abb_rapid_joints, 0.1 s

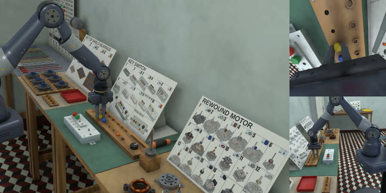R joints 24 50 84 0 46 81, 500 -196 42, 0 0 -100, 97 -26 0, 21. Torso joints 512. Base. Camera -453 -1259 747, 71 59 -38, 66 -75 8
MoveAbsJ [24.0,50.4,83.9,0.2,45.6,81.0], vmax, fine, tool0;
g_MoveTo 20.7;
Set_torso [511.5];
Set_base [0.0,0.0,0.0];

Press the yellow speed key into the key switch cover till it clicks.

MoveAbsJ [24.0,50.3,83.8,0.2,45.9,81.1], vmax, fine, tool0;
g_MoveTo 0.0;
Set_base [-0.2,-0.2,0.0];
